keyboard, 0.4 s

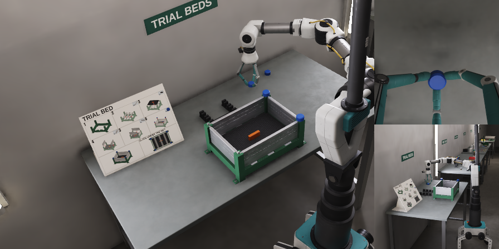R 157 1300 1757, 0 100 0, 100 0 1, 26, tips 0 -19 197, 17 12 198, -17 10 198. Base. Camera 1368, -9 66 75, 99 14 0

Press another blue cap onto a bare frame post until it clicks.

> a44 r30 s75 z17
